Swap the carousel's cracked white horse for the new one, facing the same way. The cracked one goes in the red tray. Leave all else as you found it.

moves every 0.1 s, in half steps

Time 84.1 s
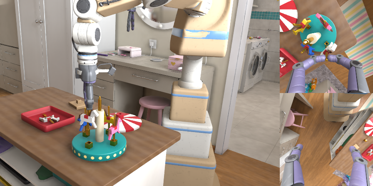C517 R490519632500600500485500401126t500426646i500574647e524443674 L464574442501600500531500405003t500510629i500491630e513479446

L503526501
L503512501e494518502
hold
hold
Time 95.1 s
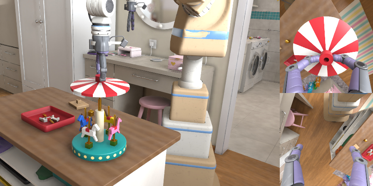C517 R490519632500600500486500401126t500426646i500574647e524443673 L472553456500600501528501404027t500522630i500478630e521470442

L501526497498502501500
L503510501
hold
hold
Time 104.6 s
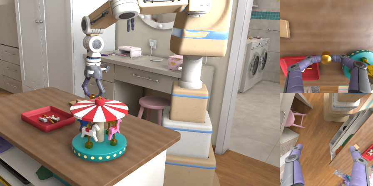C517 R490519632500600500486500401126t500426646i500574647e524443673 L456587509499600500578500438021t500518629i500481629e490489476

L528432418499456498500
L527436416499456498500
L527438416499454498500e541462439
Re497502497 L527438416500454500500e545454444
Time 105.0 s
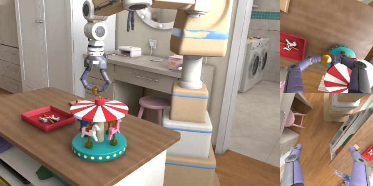C517 R490519632500600500486500401126t500426646i500574647e524443673 L463572488500600500596500471020t500518629i500481629e500482460

L528440414500454500500e550454448
L529442411499452498500e551466452
L528444412499452498500e550474459
L527454416499454498500e548482464
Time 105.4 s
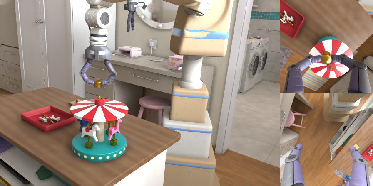C517 R490519632500600500486500401126t500426646i500574647e524443673 L468560469500600500600500506020t500518629i500481629e512474448

L526462419497456499500
L523480431497462499500
L516502452498474501500
L510516474498484501500
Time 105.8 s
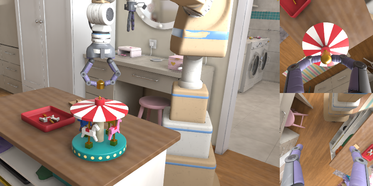C517 R490519632500600500486500401126t500426646i500574647e524443673 L472559456500600500595500530020t500518629i500481629e521475442

L505520491
L502516499
L503508501
hold
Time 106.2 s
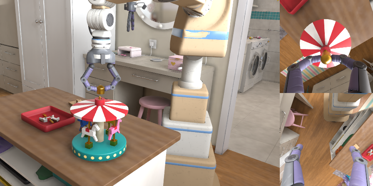C517 R490519632500600500486500401126t500426646i500574647e524443673 L472562455500600499595500532020t500518629i500481629e521476441

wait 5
L502496506
hold
hold
hold
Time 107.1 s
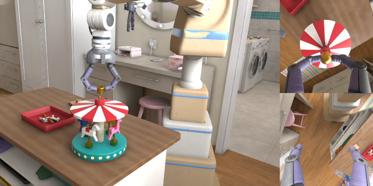C517 R490519632500600500486500401126t500426646i500574647e524443673 L472562455500600499595500532020t500518629i500481629e521476442

L501496502500488500500
L499498503502474499500
L499500503502466499500
L499500503500466500500
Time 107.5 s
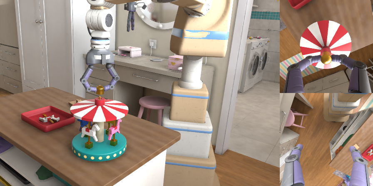C517 R490519632500600500486500401126t500426646i500574647e524443673 L472563456501600501587499549020t500518629i500481629e520476442

L501500502500474500500
L501502502500484500500
L503506501500492500500
L503508501
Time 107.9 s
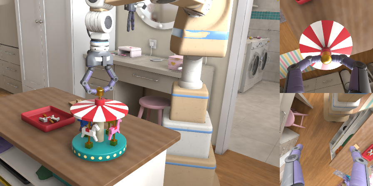C517 R490519632500600500486500401126t500426646i500574647e524443673 L471564456501600501581499558020t500518629i500481629e519477442

L503510503
L503508503499500503500
L503506501
L503506501500508500500
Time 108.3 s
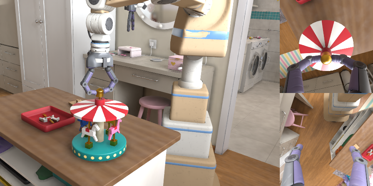C517 R490519632500600500486500401126t500426646i500574647e524443673 L471565456500600500582500558021t500518628i500481629e520478442

L503506503500546500500
L505506502500588500500e495494504
L506504499499606498500
L504504500500610500500
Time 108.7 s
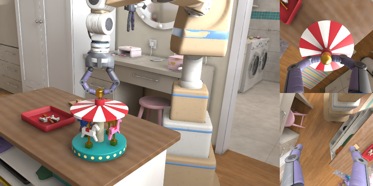C517 R490519632500600500486500401126t500426646i500574647e524443673 L471565456500600500600500500021t500518628i500481629e519476442

L504504500502614499500
L504504500500614500500e495492504
L502506499500614500500
L504506498500612500500
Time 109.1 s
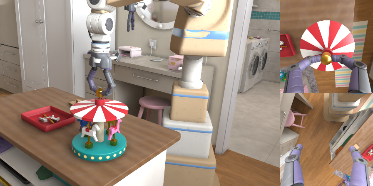C517 R490519632500600500486500401126t500426646i500574647e524443673 L472565456500600500567500426021t500518628i500481629e519475443

L504504498500612500500
L504506498500614500500
L504506498500612500500
L504506498500612500500
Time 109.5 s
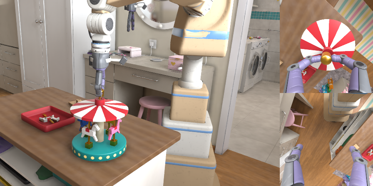C517 R490519632500600500486500401126t500426646i500574647e524443673 L472565456500600500491500400021t500518628i500481629e519475442

L504506498500614500500
L504506498500614500500
L504506498500612500500
L504506498500612500500
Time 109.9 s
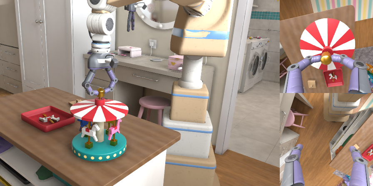C517 R490519632500600500486500401126t500426646i500574647e524443673 L472565456500600500427500432021t500518628i500481629e519474442

L502506499500612500500
L502506499500612500500e494510502
L502506499500612500500
L504506498500612500500
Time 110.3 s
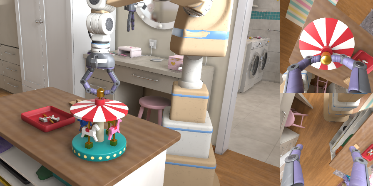C517 R490519632500600500486500401126t500426646i500574647e524443673 L472565455500600500402500518021t500518628i500481629e519475442

L502506499500614500500
L502506499500612500500
L502506499500612500500
L503506501500612500500
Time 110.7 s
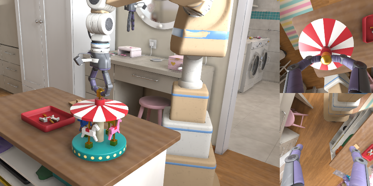C517 R490519632500600500486500401126t500426646i500574647e524443673 L472565455500600500446500584021t500518628i500481629e519475443

L503506501500612500500
L501506502502606499500
L503506501502568499500
L503506501500526500500
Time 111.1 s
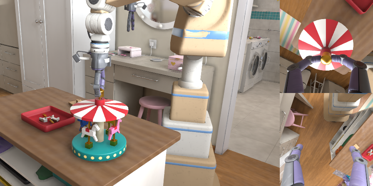C517 R490519632500600500486500401126t500426646i500574647e524443673 L471565455500600500503500600021t500518628i500481629e519474443

hold
hold
L504498500500490500500
L504488500500476500500
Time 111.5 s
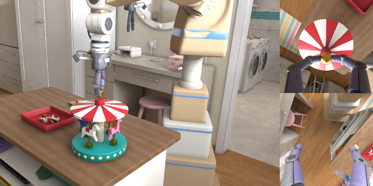C517 R490519632500600500486500401126t500426646i500574647e524443673 L471565455500600500499500600021t500518629i500481629e519474443

L503480503500468500500
L500476504500460500500
L502482504500436500500
L502492504500410500500
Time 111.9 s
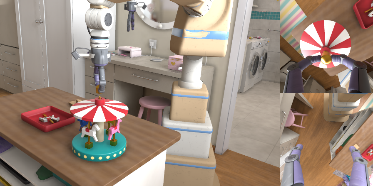C517 R490519632500600500486500401126t500426646i500574647e524443673 L471562456500600500460500591020t500518629i500481629e519474443

L503498503500396500500e496502502
L503496501500394500500
L503496501500396500500
L503496501499396498500
